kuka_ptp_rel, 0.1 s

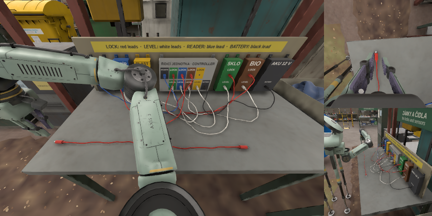R joints -7 112 -73 94 112 -100 20, 483 431 88, 1 7 -100, 100 -6 1, 21. Torso joints 521. Base. Head 0 42. Camera 240 0 408, 74 0 -67, 0 -100 0

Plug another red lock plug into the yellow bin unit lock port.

PTP_REL {A1 -0.01, A2 -0.19, A3 -0.06, A4 0.29, A5 -0.18, A6 0.21, A7 0.00}
